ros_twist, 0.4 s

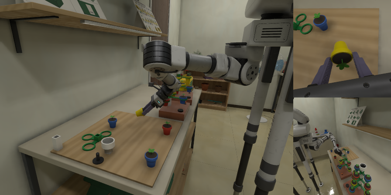R 672 -37 80, 65 26 -72, 37 -93 0, 48. Base. Camera 329 758 434, 37 -88 -30, -92 -39 1

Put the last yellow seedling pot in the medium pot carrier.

twist: {linear: {x: -0.016, y: -0.060, z: 0.139}, angular: {x: -0.26, y: 0.64, z: 0.05}}
gripper: {position: 0.045}
cmd_vel: {linear: {x: 0.000, y: 0.000}, angular: {z: 0.000}}
